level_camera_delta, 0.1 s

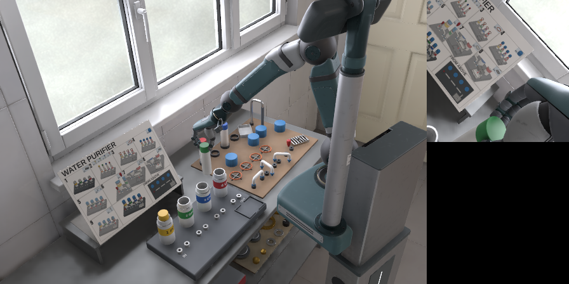R -88 877 1237, 0 100 0, -88 0 48, 29, tips 15 25 124, 21 69 125, 4 69 125. Base. Camera 1166, -4 57 82, 100 6 0

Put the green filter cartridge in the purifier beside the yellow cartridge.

R470500452499487500485t501519495i499488497m501493498 B500500500
